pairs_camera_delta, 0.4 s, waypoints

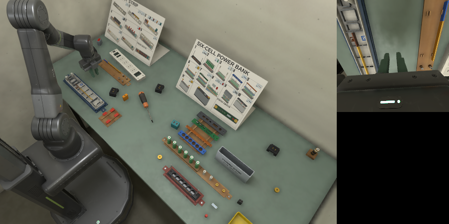R -417 -217 1395, -1 55 83, 70 -59 40, 17. Base. Camera 1944, 1 -54 -84

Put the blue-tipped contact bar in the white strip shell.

position x=+71 y=-86 z=+71 rotation rx=+0.2 ry=+0.2 rz=-0.1 | base forward=+0 left=+0 turn_left=+0.0
